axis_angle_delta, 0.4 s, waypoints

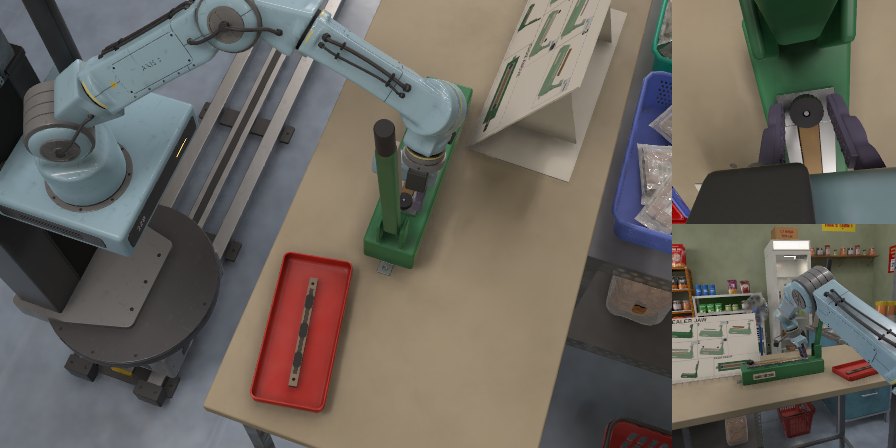R 679 72 89, 1 -33 -94, -100 -3 0, 37. Base. Camera 823 -599 1329, -18 42 -89, 94 34 -3

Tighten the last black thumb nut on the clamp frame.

position: -0.9 1.3 0.2; rotation: 0.00 0.00 1.00 51.2
base: 0.0 0.0 0.0
